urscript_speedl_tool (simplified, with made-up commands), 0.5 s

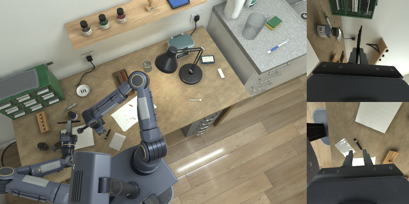R -338 1291 355, 1 100 -2, -62 3 78, 30. L -520 1263 391, -8 1 100, -1 -100 1, 9. Base. Camera 1416, -2 92 38, 100 2 0

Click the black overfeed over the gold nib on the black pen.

right: speedl(in_tool([-0.010, -0.010, 0.166, -0.04, -0.02, -0.79]), a=5)
right: rq_move(185)
left: speedl(in_tool([0.001, 0.000, -0.001, 0.00, 0.00, 0.00]), a=5)
left: rq_move(255)
set_base([0.000, 0.000, 0.000])
